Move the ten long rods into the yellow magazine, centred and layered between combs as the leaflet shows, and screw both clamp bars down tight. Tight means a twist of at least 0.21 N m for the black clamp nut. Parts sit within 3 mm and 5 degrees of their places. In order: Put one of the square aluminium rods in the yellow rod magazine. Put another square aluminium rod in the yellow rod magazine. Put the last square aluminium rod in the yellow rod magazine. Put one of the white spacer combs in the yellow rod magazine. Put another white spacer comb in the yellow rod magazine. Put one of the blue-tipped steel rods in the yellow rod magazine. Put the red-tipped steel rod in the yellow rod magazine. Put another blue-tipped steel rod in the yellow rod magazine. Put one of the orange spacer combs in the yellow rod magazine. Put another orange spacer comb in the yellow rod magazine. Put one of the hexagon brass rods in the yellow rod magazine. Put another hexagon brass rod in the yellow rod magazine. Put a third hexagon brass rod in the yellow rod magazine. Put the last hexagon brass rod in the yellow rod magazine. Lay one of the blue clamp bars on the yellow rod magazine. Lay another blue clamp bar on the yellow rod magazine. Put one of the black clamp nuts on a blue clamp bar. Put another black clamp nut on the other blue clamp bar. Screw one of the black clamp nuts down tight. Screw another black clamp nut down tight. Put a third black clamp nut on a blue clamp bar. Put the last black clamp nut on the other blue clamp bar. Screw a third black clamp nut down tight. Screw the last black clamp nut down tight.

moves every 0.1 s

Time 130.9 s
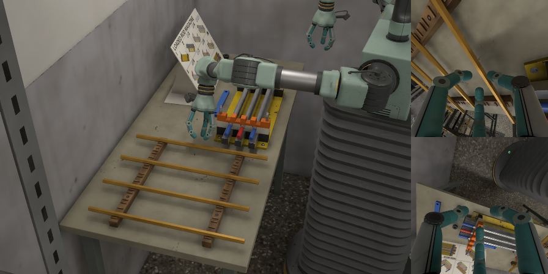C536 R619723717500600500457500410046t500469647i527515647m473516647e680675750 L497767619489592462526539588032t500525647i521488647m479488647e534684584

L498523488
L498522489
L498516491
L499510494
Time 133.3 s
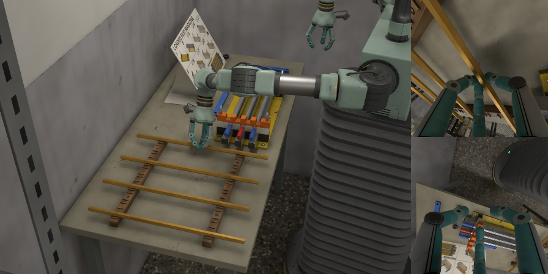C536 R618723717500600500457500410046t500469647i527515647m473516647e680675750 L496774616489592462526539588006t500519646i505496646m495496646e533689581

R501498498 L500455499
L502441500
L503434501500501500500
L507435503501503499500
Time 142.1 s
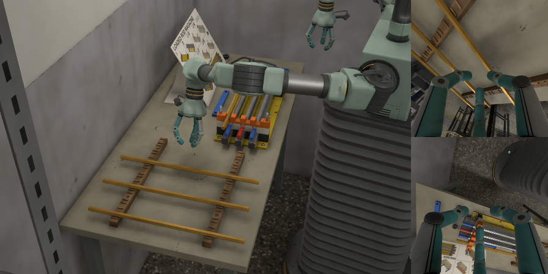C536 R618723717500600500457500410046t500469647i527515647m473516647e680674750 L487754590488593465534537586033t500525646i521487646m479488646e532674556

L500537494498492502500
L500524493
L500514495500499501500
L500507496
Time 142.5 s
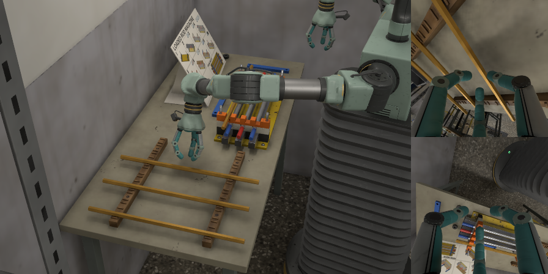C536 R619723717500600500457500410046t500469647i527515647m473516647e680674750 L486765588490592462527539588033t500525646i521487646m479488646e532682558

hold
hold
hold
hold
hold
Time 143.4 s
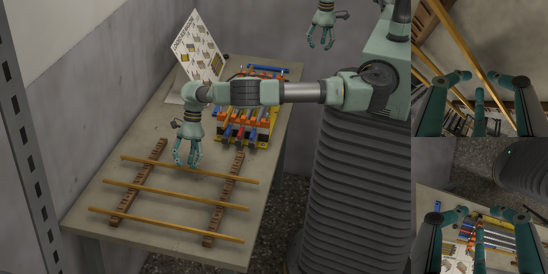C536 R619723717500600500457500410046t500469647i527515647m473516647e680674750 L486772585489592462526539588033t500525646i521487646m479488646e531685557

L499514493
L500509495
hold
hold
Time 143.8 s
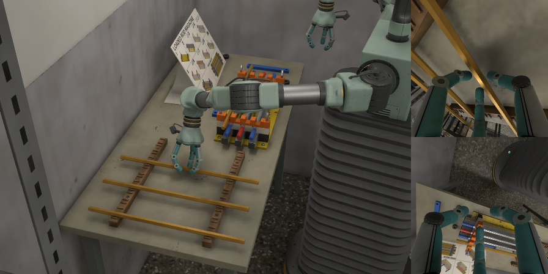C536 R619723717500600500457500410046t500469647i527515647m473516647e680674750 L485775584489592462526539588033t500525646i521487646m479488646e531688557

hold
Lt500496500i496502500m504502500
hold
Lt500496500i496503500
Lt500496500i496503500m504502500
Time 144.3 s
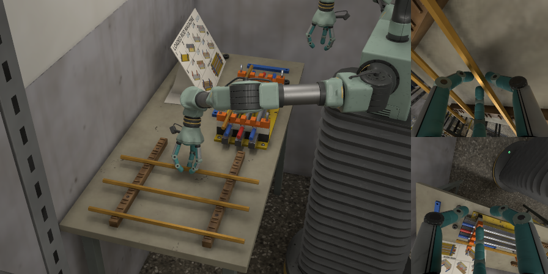C536 R619723717500600500457500410046t500469647i527515647m473516647e680674750 L485775584489592462526539588024t500520646i517490646m483490646e531688557

Lt500496500i496503500
Lt500501500i496502500m504502500
Li496502500m504502500
Li495503500m504503500
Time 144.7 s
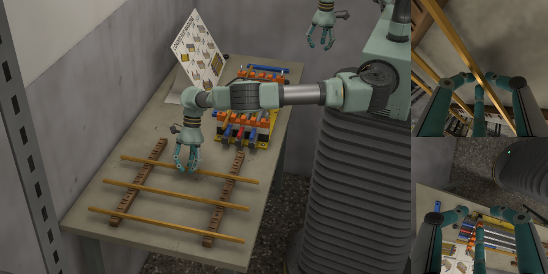C536 R619723717500600500457500410046t500469647i527515647m473516647e680674750 L485775583489592462526539588019t500521646i513492647m486492647e531688557

Li495503500m504503500
Li495504500m505503500
Li494504499m505503499
Li494505499m505504499
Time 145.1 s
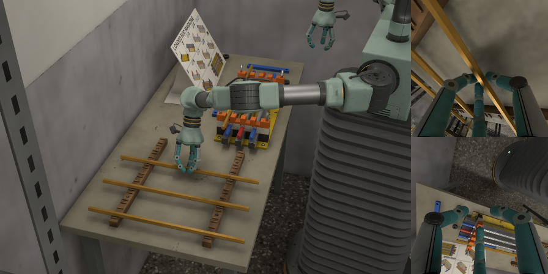C536 R619723717500600500457500410046t500469647i527515647m473516647e680674750 L485775583489592462526540588014t500521646i509493648m490493647e531688557

Li494505498m505504499
Li498503498m505504499
Li497504498m502503499
Lt500488495i484511489m514510490
Lt500478489i472518477m526517478
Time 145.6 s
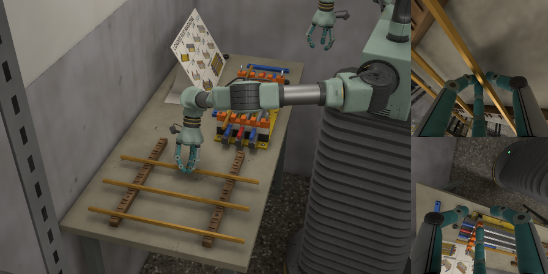C536 R618723717500600500457500410046t500469647i527515647m473516647e680674750 L485775583489592462526540588009t500521646i506495647m493494647e531688557

Lt500471483i466522467m532521468
L502492500i468521468
L502480500i467521467m532520469
L501462499501502500500i468520468
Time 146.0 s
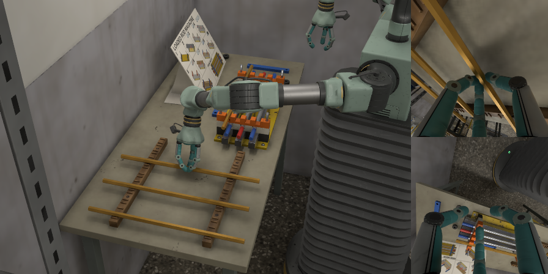C536 R618723717500600500457500410046t500469647i527515647m473516647e680674750 L485774583489592462526540588005t500520646i504496646m494496646e531687556

L500445500502506500500
L503434502503511498500
L506433505503516497500
L510440513503519497500
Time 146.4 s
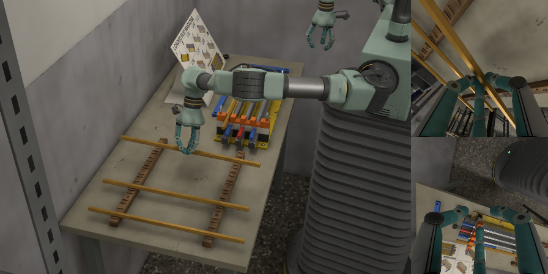C536 R618723717500600500457500410046t500469647i527515647m473516647e680674750 L486753584486593466537536585005t500520646i504496646m494496646e533673550

L515453521503520497500
L521466533503521497500
L528478543503521498500
L532487551503521498500
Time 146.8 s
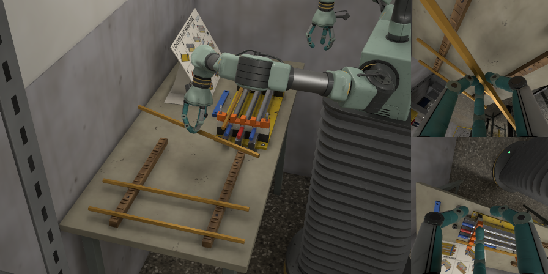C536 R618723717500600500457500410046t500469647i527515647m473516647e680674750 L492740595481595474560532574005t500520646i504496646m494496646e535664550

L535493554503520499500
L535496555502519499500
L535497555502519499500
L535497555502519499500e499503536
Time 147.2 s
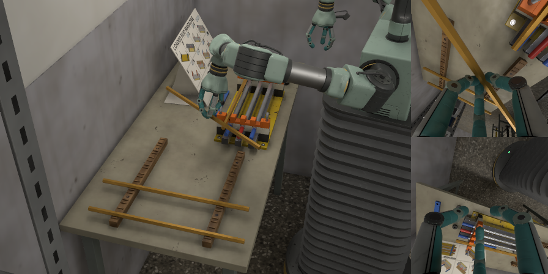C536 R618723717500600500457500410046t500469647i527515647m473516647e680674750 L504739616477596482577529557005t500520646i504496646m494496646e535662561

L535497555502520500500
L535497555502520501500
L535496555502520501500
L535496554501520501500
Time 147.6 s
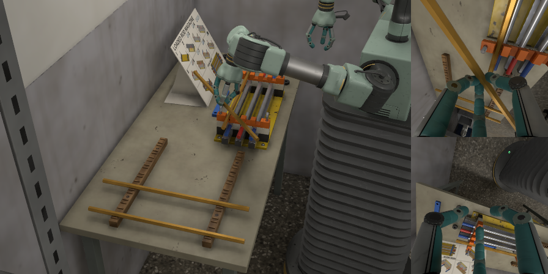C536 R618723717500600500457500410046t500469647i527515647m473516647e680674750 L517739637473596490589529536005t500520646i504496646m494496646e536662575

L535497554501520502500
L535497554501520502500
L535497554501519502500
L535497553501519503500
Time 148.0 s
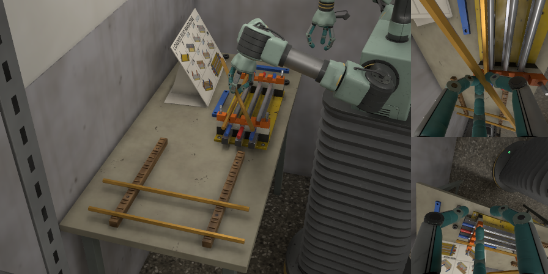C536 R619723717500600500457500410046t500469647i527515647m473516647e680674750 L530739658469595498594531513005t500520646i504496646m494496646e540662592

L534498553500520504500
L531505548500520504500
L526514540500520504500
L519523526500517504500
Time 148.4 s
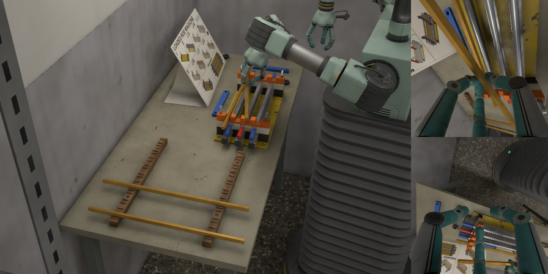C536 R619723717500600500457500410046t500469647i527515647m473516647e680674750 L541742677465593506593536489005t500520646i504496646m494496646e547664608

L511525514500514503500
L506522505500510502500
L503514501500507502500
L502507499
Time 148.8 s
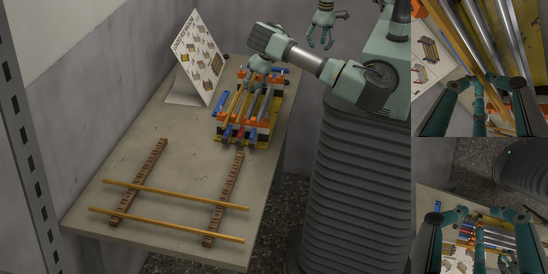C536 R618723717500600500457500410046t500469647i527515647m473516647e680674750 L544752681463592511589539475005t500520646i504496646m494496646e548669612

hold
hold
hold
hold
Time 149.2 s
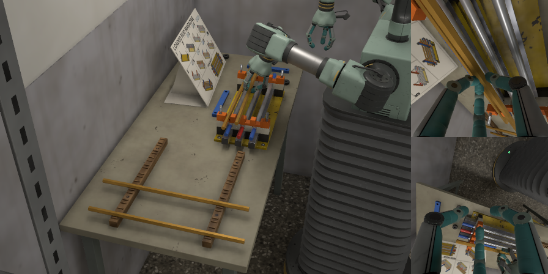C536 R619723717500600500457500410046t500469647i527515647m473516647e680674750 L544752681462592511588539474005t500520646i504496646m494496646e548670612

L498502497500501500500
L497507497499502500500
L497510497
L499509499e499514503
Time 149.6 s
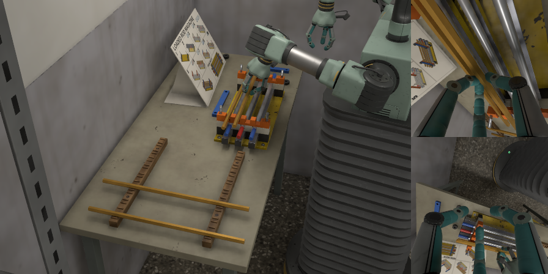C536 R619723717500600500457500410046t500469647i527515647m473516647e680674750 L543755681462592511588539473005t500520646i504496646m494496646e548672612

L500509499
L501509499500500500500
L501507498
L501504498
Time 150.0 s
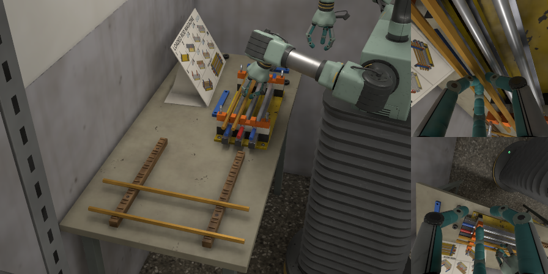C536 R619723717500600500457500410046t500469647i527515647m473516647e680674750 L542760681462592511588539472005t500520646i504496646m494496646e547676613

hold
hold
L501500498
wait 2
L501498498
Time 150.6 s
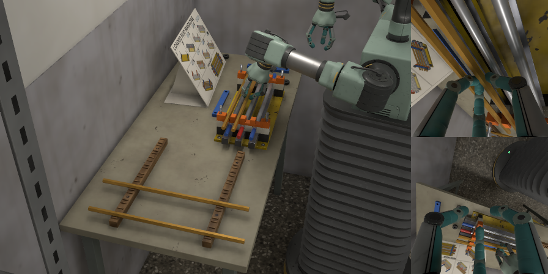C536 R619723717500600500457500410046t500469647i527515647m473516647e680674750 L542760681462592511588539472005t500520646i504496646m495496646e547676613

L501496499
hold
L502496500
L502498500
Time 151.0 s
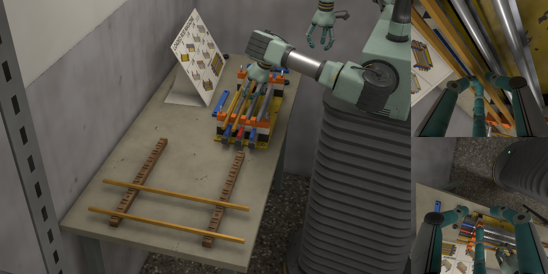C536 R618723717500600500457500410046t500469647i527515647m473516647e680674750 L543760681462592510588539472005t500520646i504496646m494496646e547676613

L502499500
L501500499
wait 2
L501497499
hold
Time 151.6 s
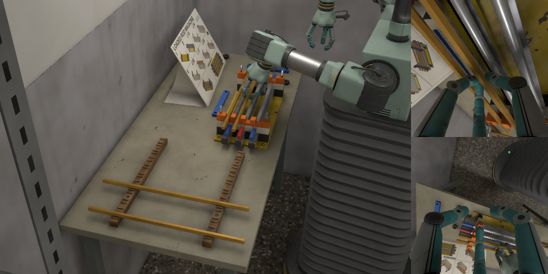C536 R619723717500600500457500410046t500469647i527515647m473516647e680674750 L543760681462592511588539472005t500520646i504496646m494496646e547676613

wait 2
L501496498
hold
Lm531519470
Li469520468m530519470
L501499498t500480490i478515480m522514481
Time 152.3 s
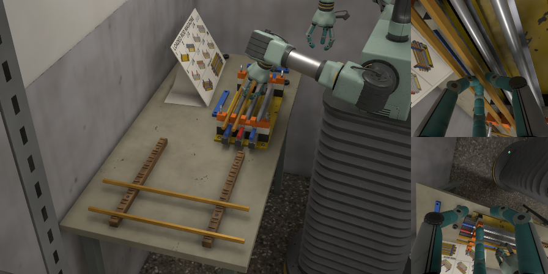C536 R619723717500600500457500410046t500469647i527515647m473516647e680674750 L543760681462592511588539472005t500520646i504496646m494496646e547676613

Lt500494497i495505495m505505495
Lt500501500i504500500m496500500
Lt500502500i505499500m495499500
L501499499t500503500i506499500m494499500
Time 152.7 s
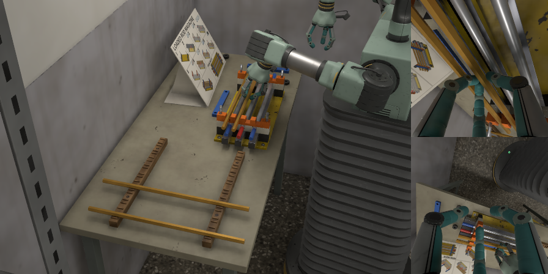C536 R619723717500600500457500410046t500469647i527515647m473516647e680674750 L543760681462592511588539472010t500522646i506495646m492495646e547676613

Lt500504499i506498500m494498500
Lt500507500i515493501m487493501
Lt500504501m489494501
L501496498t500501501i509496501
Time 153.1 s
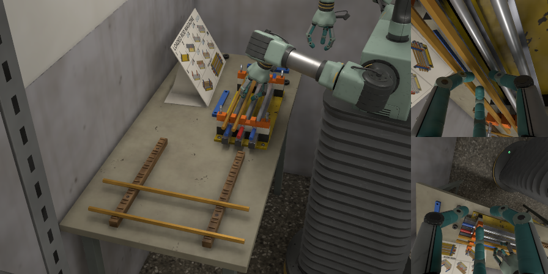C536 R619723717500600500457500410046t500469647i527515647m473516647e680674750 L543760681462592511588539472032t500529646i519489647m481490646e547676613

L502489496500500499500t500497500i503499500m498498500
L501481493499500496500t500495500
L493479488497500490500i499500500
L483481484495499485500t500498500
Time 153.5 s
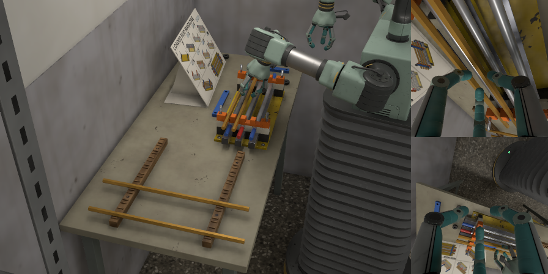C536 R619723717500600500457500410046t500469647i527515647m473516647e680674750 L543755680467594509590534472033t500524647i522488647m478488646e546673611

L476487483495499481500
L474492483495499480500i499500500m501500500
L475497483495499479500
L478501484495500480500
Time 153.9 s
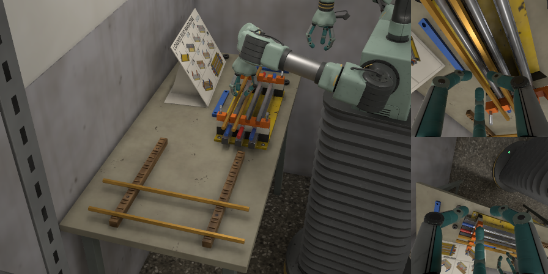C536 R618723717500600500457500410046t500469647i527515647m473516647e680674750 L534752674491600502595509471032t500524647i521488647m479488646e542675604

L482507487496500483500
L487512490497500487500
L493516493498500493500
L497518496499500497500
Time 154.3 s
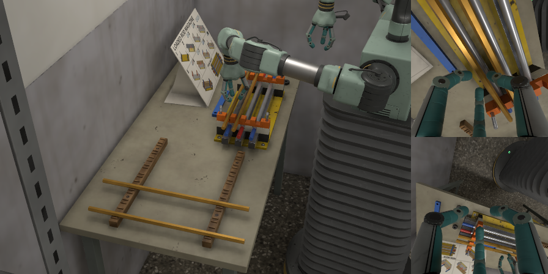C536 R619723717500600500457500410046t500469647i527515647m473516647e680674750 L529757670509600497595490472032t500524647i521488647m479488646e542681605

L500515498
L500510498
hold
hold
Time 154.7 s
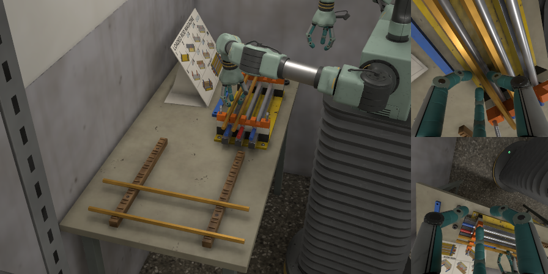C536 R619723717500600500457500410046t500469647i527515647m473516647e680674750 L529761670510599497595489472032t500524647i521488647m479488646e542684605

hold
Lt500495500i495503500m503502500
hold
Lt500495500i495503500m503502500
Lt500501500i495503500m504502501
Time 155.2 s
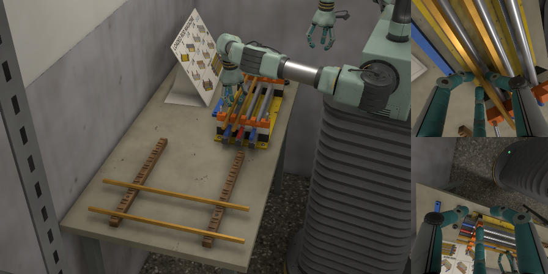C536 R619723717500600500457500410046t500469647i527515647m473516647e680674750 L529761670510599497595490472024t500521647i516491647m482489646e542684605

Li495503500m503502501
Li495503499m504503500
Li495503499m505503499
Li495503499m505503499
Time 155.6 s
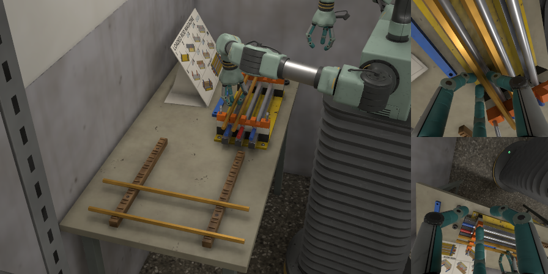C536 R619723717500600500457500410046t500469647i527515647m473516647e680674750 L528761670510599497595490472020t500523647i512493647m486492647e542684605

Li495503500m505503500
Li495503500
Li495504500m505503500
Li495504499m505504499
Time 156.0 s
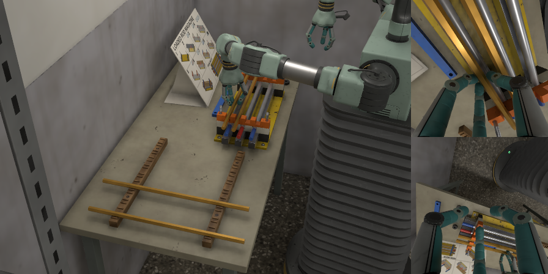C536 R619723717500600500457500410046t500469647i527515647m473516647e680674750 L528761670510599497595490472013t500523647i508494648m490494647e542684605

Lm506504499
Lt500496499i495504497m504503498
Lt500493497i491506494m507505495
Lt500490496i487508491m511507492
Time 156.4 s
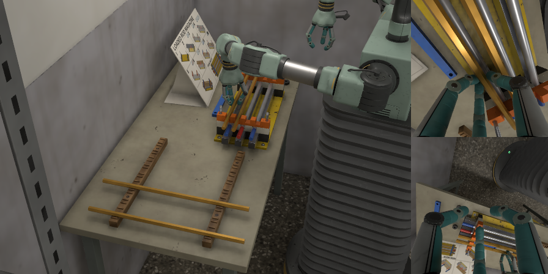C536 R619723717500600500457500410046t500469647i527515647m473516647e680674750 L528761670510599497595490472010t500522647i506495648m493495647e542684605

Lt500490496i487509491
Lt500490496m511507493
L501497497i488508492
L501497496
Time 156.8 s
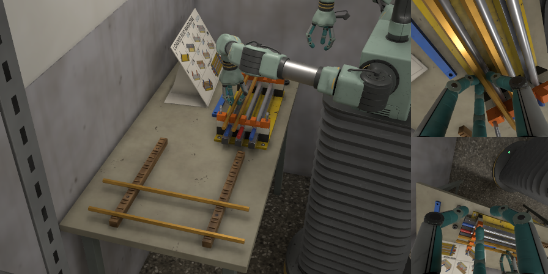C536 R619723717500600500457500410046t500469647i527515647m473516647e680674750 L529762670510599497595490472008t500522647i505496647m493496647e542684605

hold
hold
hold
L501497497
Lm510507493
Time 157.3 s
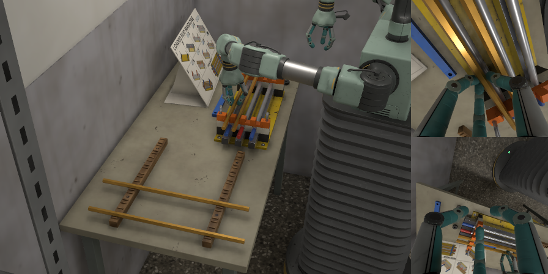C536 R619723717500600500457500410046t500469647i527515647m473516647e680674750 L529762669510599497595490472008t500522647i505496647m493495647e542684605

L501497497t500493497i494504495m505504496
Lt500498499i506498498m494498499
Lt500501500i514493500m487494500
Lt500502500i515493500m486494500
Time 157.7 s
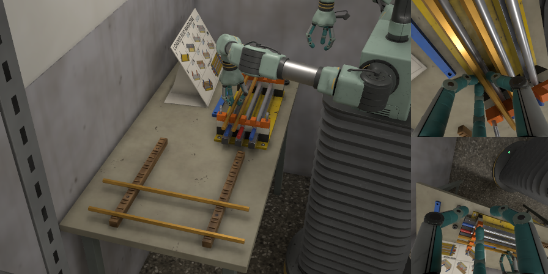C536 R619723717500600500457500410046t500469647i527515647m473516647e680674750 L529761669510599497595490472016t500522647i510492646m489492646e541684604

L501498498i514494501m488494501
Li506498500m495497501
Li501500500m499499500
L501498498
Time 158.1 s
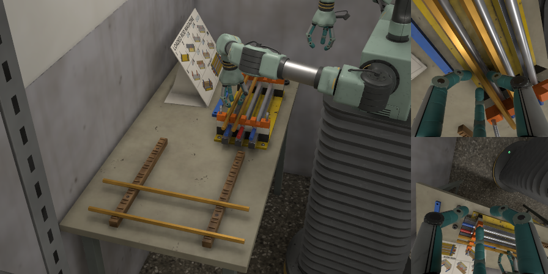C536 R619723717500600500457500410046t500469647i527515647m473516647e680674750 L529761669510599497595490472033t500524647i522488647m478488647e541684604

L501487498m501501500
L501472498500499500500t500501500i500499500m499500500
L501453498498495501500m499500500
L500441495496489502500
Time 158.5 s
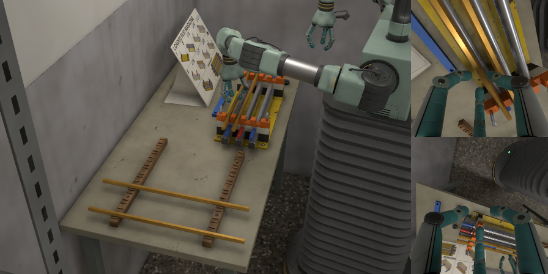C536 R619723717500600500457500410046t500469647i527515647m473516647e680674750 L528753669510599497596490474033t500524647i521488646m478488646e542678604

L493443480494480504500
L484455461492473505500
L475479443491471506500
L471498434492473506500
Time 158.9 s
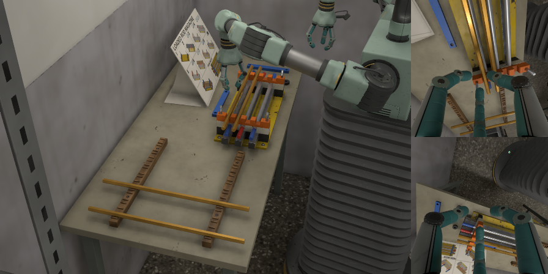C536 R619723717500600500457500410046t500469647i527515647m473516647e680674750 L523736657505599490600495504033t500525647i521487646m478488646e541665596

L469512430493475506500
L469515430493476507500m501500500
L470515430493476508500
L470514431494476508500
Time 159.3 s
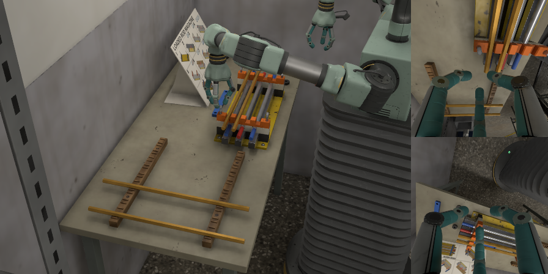C536 R618723717500600500457500410046t500469647i527515647m473516647e680674750 L511741632501598482594505535033t500525647i521487646m479488646e535665578

L470514431495476508500
L469515430495476508500
L469515430494477509500
L469515430495477510500
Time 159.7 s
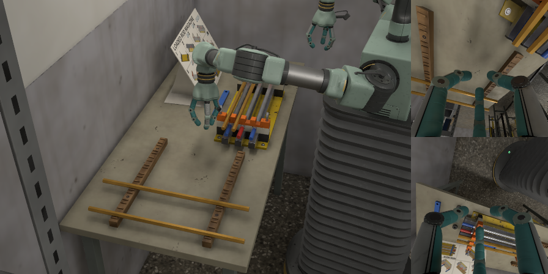C536 R619723717500600500457500410046t500469647i527515647m473516647e680674750 L499747606497597476578517561033t500525647i521487646m479488646e534667562

L470515431495477510500
L470515431496477511500
L470515431495477511500
L470515432496478511500e502521470
